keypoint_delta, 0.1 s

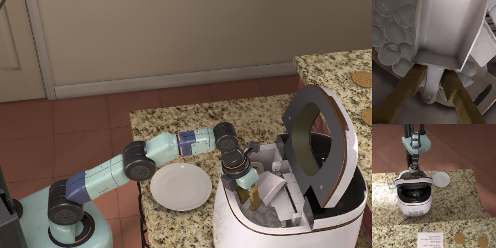R 175 1077 847, 33 94 -6, 61 -26 -75, 23. Camera 2282, 1 69 72, 100 -1 0

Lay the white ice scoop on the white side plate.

R501494496509496495499500509
